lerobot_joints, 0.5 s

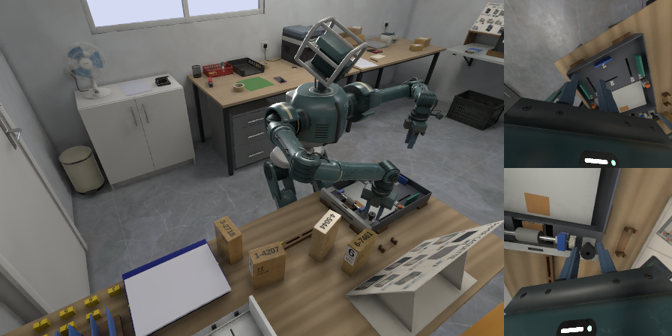R joints 95 22 -103 95 -86 79 139, 450 -49 870, 0 0 -100, 92 40 0, 33. L joints 105 83 -87 134 104 -102 -78, 297 314 991, 0 0 -100, 76 -65 0, 35. Torso joints 341. Base. Camera 879 -807 1673, -70 38 -61, 49 87 -2
{"right_j1.pos": 94.9, "right_j2.pos": 21.6, "right_j3.pos": -102.9, "right_j4.pos": 95.3, "right_j5.pos": -86.4, "right_j6.pos": 78.5, "right_j7.pos": 139.4, "right_grip.pos": 30, "left_j1.pos": 105.4, "left_j2.pos": 83.0, "left_j3.pos": -86.6, "left_j4.pos": 134.4, "left_j5.pos": 104.3, "left_j6.pos": -102.0, "left_j7.pos": -78.0, "left_grip.pos": 32, "t1.pos": 340.6, "forward.pos": 0.0, "left.pos": 0.0, "turn_left.pos": 0.0}

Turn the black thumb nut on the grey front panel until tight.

{"right_j1.pos": 94.4, "right_j2.pos": 21.4, "right_j3.pos": -102.2, "right_j4.pos": 95.1, "right_j5.pos": -86.7, "right_j6.pos": 79.4, "right_j7.pos": 73.7, "right_grip.pos": 30, "left_j1.pos": 105.5, "left_j2.pos": 83.0, "left_j3.pos": -86.5, "left_j4.pos": 134.3, "left_j5.pos": 104.5, "left_j6.pos": -102.2, "left_j7.pos": -78.0, "left_grip.pos": 32, "t1.pos": 339.7, "forward.pos": -0.1, "left.pos": -0.1, "turn_left.pos": 0.0}
